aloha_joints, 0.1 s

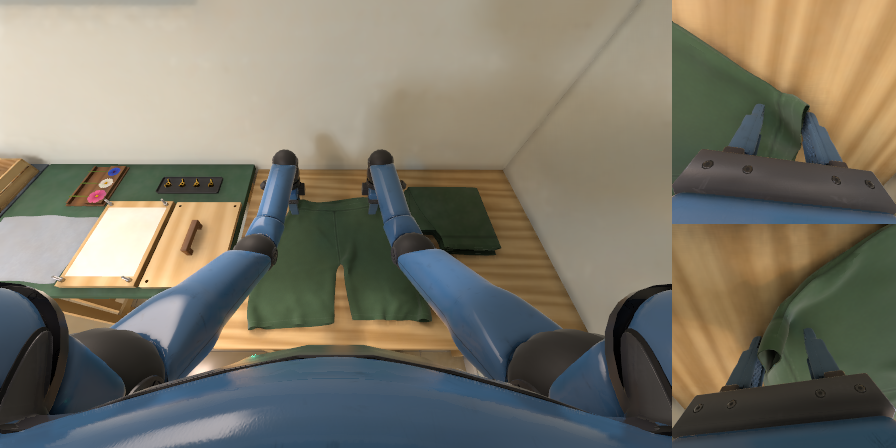R joints -8 40 55 0 -95 -83, 657 -137 847, 0 0 -100, -100 -1 0, 50. L joints -6 39 56 0 -96 -84, 656 158 847, 0 0 -100, 100 1 0, 50. Torso joints 670. Base. Head 0 57. Camera 100 0 1582, 54 0 -84, 0 -100 0
[-0.100, 0.688, 0.979, -0.001, -1.667, -1.463, 0.53, -0.136, 0.702, 0.954, -0.003, -1.654, -1.440, 0.53, 0.670, 0.000, 0.000, 0.000, 0.002, 1.001]

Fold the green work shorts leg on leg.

[-0.101, 0.672, 1.020, -0.004, -1.666, -1.462, 0.57, -0.137, 0.694, 0.984, -0.005, -1.658, -1.440, 0.57, 0.670, 0.000, 0.000, 0.000, 0.003, 1.001]
